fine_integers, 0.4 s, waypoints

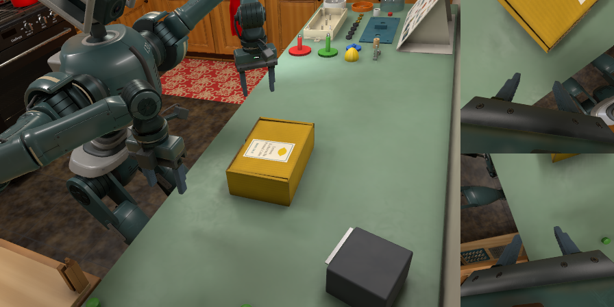R 364 -269 136, -1 1 -100, 100 1 -1, 66. L 403 157 140, 1 -1 -100, -83 -55 0, 66. Base. Camera 817 -742 675, -41 68 -61, 90 43 -12
36356,-26906,13635,-22020,-22264,-15,6647,40275,15745,13995,27673,-14852,191,6645,0,0,0

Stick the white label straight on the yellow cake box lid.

36359,-26922,13662,-22082,-22300,26,6647,37120,25271,13736,23161,-21281,99,6645,-21,-54,-6
